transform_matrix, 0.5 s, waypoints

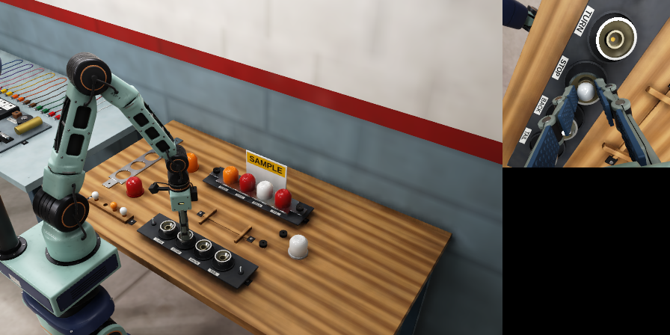R 341 -125 79, 0 0 -100, 71 71 0, 34. Base. Camera -475 -1001 1190, 65 48 -59, 59 -81 -1
matrix: -0.708 0.706 0.000 0.341 0.706 0.708 -0.003 -0.125 -0.002 -0.002 -1.000 0.079; gripper: 0.034
base: 0.000 0.000 0.000

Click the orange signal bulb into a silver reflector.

matrix: -0.709 0.705 -0.006 0.339 0.705 0.709 0.000 -0.084 0.004 -0.004 -1.000 0.121; gripper: 0.043
